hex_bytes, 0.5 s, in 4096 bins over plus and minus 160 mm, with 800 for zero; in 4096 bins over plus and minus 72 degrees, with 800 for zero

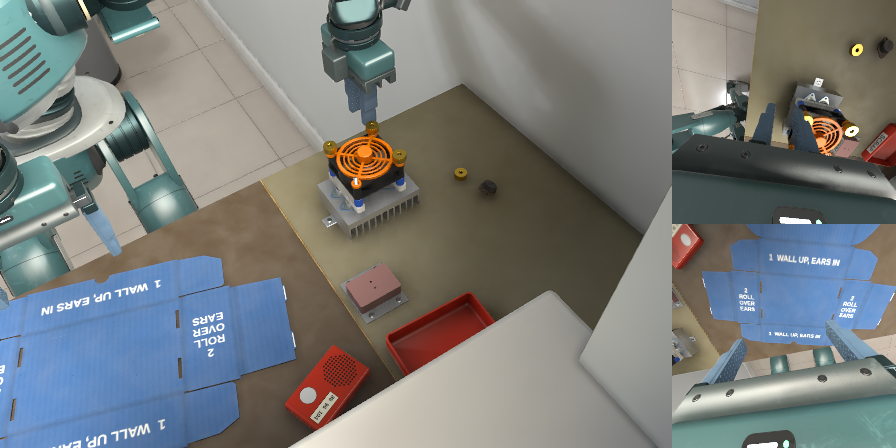R -342 471 330, 0 100 0, -87 0 -49, 110. L -21 560 641, 0 100 -1, 51 0 -86, 25. Base. Camera 1459, -8 79 61, 99 10 0

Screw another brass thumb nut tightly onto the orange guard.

8008008008008008000008908E0804800800800C54800800800
